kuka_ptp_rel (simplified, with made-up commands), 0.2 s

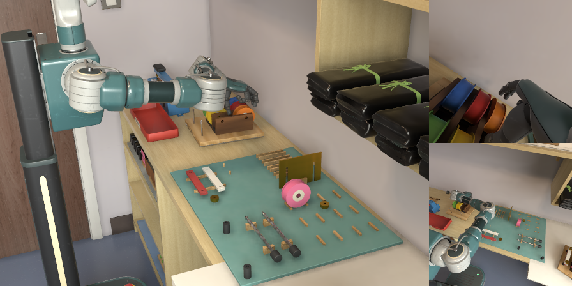R joints 80 3 -93 81 31 -82 89, 621 155 102, 21 -1 -98, 97 -7 21, 81, tips 15 -1 124, 24 95 125, 6 95 125, -10 40 66, -22 39 60. Torso joints 639. Base. Camera -57 -1569 833, 28 86 -43, 94 -33 -4

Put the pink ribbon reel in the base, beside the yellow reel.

PTP_REL {A1 -1.43, A2 -0.28, A3 -1.28, A4 -1.07, A5 -1.33, A6 1.37, A7 1.02}
GRIP(81.3)
SET_torso({t1 18.4})
